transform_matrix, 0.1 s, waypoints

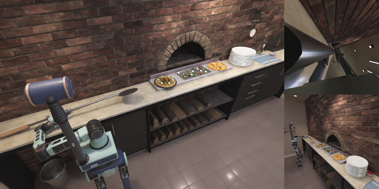R 480 204 54, 46 -89 8, -2 8 100, 22. Base. Camera -812 -78 1030, 75 -27 -60, -38 -92 -5
matrix: 0.889 -0.016 0.458 0.480 0.458 0.078 -0.886 0.204 -0.021 0.997 0.077 0.054; gripper: 0.022
base: 0.000 0.000 0.000

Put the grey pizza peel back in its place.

matrix: 0.834 0.270 0.482 0.479 0.490 0.038 -0.871 0.204 -0.253 0.962 -0.101 0.026; gripper: 0.018
